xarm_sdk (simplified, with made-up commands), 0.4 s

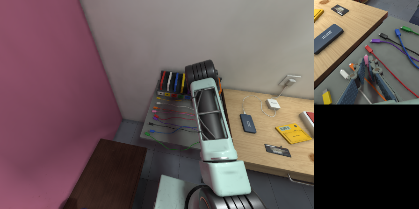R 526 -100 23, -39 -58 -71, -83 56 0, 12. Base. Camera -5 154 695, 63 16 -76, 24 -97 0
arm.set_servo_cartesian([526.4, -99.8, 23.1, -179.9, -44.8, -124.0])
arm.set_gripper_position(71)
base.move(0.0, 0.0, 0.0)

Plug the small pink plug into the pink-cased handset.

arm.set_servo_cartesian([526.5, -99.7, 27.0, -180.1, -45.0, -123.6])
arm.set_gripper_position(0)
base.move(0.0, -0.1, 0.0)
